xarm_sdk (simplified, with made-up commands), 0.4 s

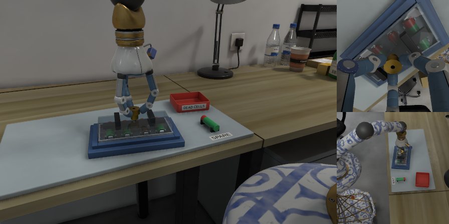R 550 19 95, 0 -1 -100, -99 11 0, 24, tips 0 -20 146, 17 10 145, -18 10 146. Base. Camera 92 300 326, 69 -59 -41, -64 -76 1
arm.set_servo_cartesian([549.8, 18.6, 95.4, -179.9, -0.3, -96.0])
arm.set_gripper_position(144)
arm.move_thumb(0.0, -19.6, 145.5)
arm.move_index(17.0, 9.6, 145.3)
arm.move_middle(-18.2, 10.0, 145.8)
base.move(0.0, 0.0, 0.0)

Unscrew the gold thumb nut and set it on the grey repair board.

arm.set_servo_cartesian([549.9, 18.6, 99.3, -179.9, -0.3, -96.1])
arm.set_gripper_position(55)
arm.move_thumb(0.0, -13.9, 143.3)
arm.move_index(9.3, 5.6, 141.5)
arm.move_middle(-10.3, 5.5, 142.5)
base.move(0.1, 0.0, 0.0)
